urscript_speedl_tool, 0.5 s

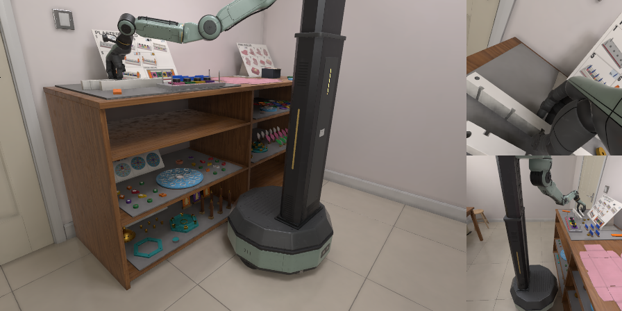R -549 116 1321, 0 100 0, -72 0 69, 29, tips 20 32 149, 31 80 150, 8 80 150, -13 49 80. Base. Camera 1045, 1 35 94, 100 -2 0

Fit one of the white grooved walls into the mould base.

speedl(in_tool([0.000, 0.000, 0.000, 0.00, 0.00, 0.00]), a=5)
rq_move(214)
set_thumb([0.000, 0.000, 0.000])
set_index([0.000, -0.008, 0.000])
set_middle([0.000, -0.003, 0.001])
set_ring([0.000, 0.000, 0.000])
set_base([0.000, 0.000, 0.000])
